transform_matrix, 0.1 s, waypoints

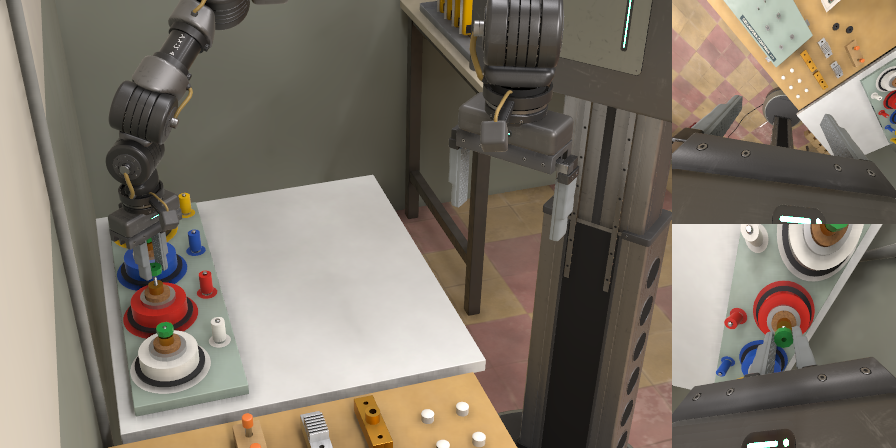R 581 -491 121, 0 0 -100, 100 -4 0, 24. L 603 142 467, 0 0 -100, 0 -100 0, 110. Base. Camera 1431 542 1041, -66 -51 -54, -60 80 -3
right matrix: 0.039 0.999 -0.002 0.581 0.999 -0.039 -0.001 -0.491 -0.001 -0.002 -1.000 0.121; gripper: 0.024
left matrix: 1.000 0.000 0.000 0.603 0.000 -1.000 0.000 0.142 0.000 0.000 -1.000 0.467; gripper: 0.110
base: 0.000 0.000 0.000

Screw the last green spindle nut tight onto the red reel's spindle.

right matrix: 0.044 0.999 -0.003 0.580 0.999 -0.044 -0.001 -0.491 -0.002 -0.003 -1.000 0.112; gripper: 0.012
left matrix: 1.000 0.000 0.000 0.603 0.000 -1.000 0.000 0.142 0.000 0.000 -1.000 0.468
